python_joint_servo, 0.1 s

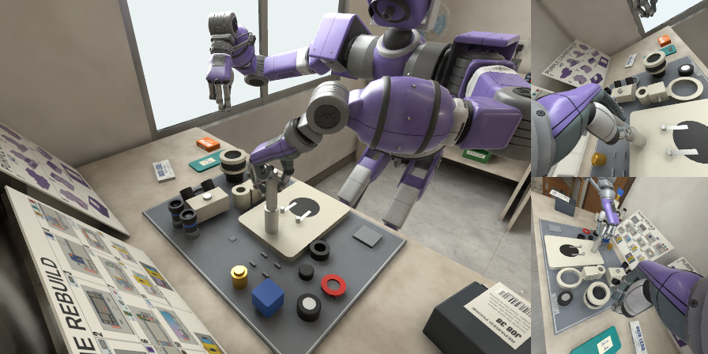R joints 63 67 2 117 91 -92 -7, 446 -310 218, 0 0 -100, 76 65 0, 4, tips 15 37 125, 24 56 125, 6 57 125, -10 40 66. L joints 123 31 -88 90 96 -55 -8, 567 -2 147, 0 0 -100, -42 91 0, 12, tips 22 -33 123, 23 -58 124, 6 -63 125, -10 -42 57. Torso joints 342. Base. Camera 932 361 514, -57 -60 -55, -72 69 -1
right.servo_j([1.092, 1.173, 0.030, 2.039, 1.584, -1.603, -0.125])
right.gripper.move(0.004)
right.move_thumb(0.015, 0.037, 0.125)
right.move_index(0.024, 0.056, 0.125)
right.move_middle(0.006, 0.057, 0.125)
right.move_ring(-0.010, 0.040, 0.066)
left.servo_j([2.153, 0.546, -1.543, 1.566, 1.673, -0.968, -0.142])
left.gripper.move(0.012)
left.move_thumb(0.022, -0.033, 0.123)
left.move_index(0.023, -0.058, 0.124)
left.move_middle(0.006, -0.063, 0.125)
left.move_ring(-0.010, -0.042, 0.057)
torso.move(0.342)
base.move(0.000, 0.000, 0.000)

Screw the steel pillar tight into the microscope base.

right.servo_j([1.097, 1.172, 0.025, 2.037, 1.583, -1.604, -0.126])
right.move_thumb(0.015, 0.037, 0.124)
left.servo_j([2.121, 0.519, -1.491, 1.473, 1.784, -1.036, -0.389])
left.gripper.move(0.000)
left.move_thumb(0.011, -0.046, 0.119)
left.move_index(0.022, -0.056, 0.123)
left.move_middle(0.006, -0.055, 0.122)
left.move_ring(-0.010, -0.043, 0.056)
